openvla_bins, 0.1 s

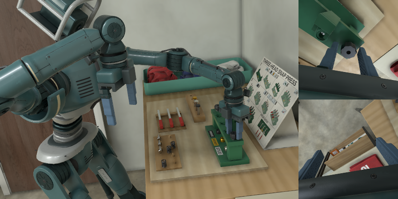R -69 26 800, 12 91 39, 38 -40 83, 110. L 315 125 1147, 12 92 38, 47 29 -83, 42. Base. Camera 735, -12 -91 -39

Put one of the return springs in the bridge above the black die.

128 128 128 128 128 128 255 128 126 127 128 128 128 97 128 128 128
